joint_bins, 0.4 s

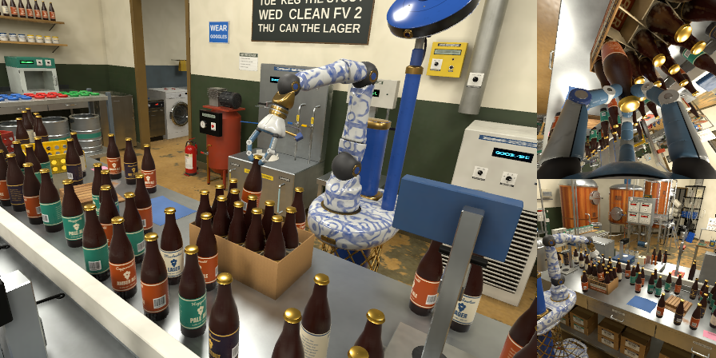R joints 17 -11 -5 114 0 54 -25, 421 -146 315, 37 -13 -92, 93 8 36, 20, tips 0 -16 145, 13 8 145, -20 13 146. Torso joints 585. Base. Camera 1250 480 632, -77 -54 -34, -59 80 5

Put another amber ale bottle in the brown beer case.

130 152 119 110 143 142 113 9 128 128 128 128 128 128 128 128 128 128 128 128 128
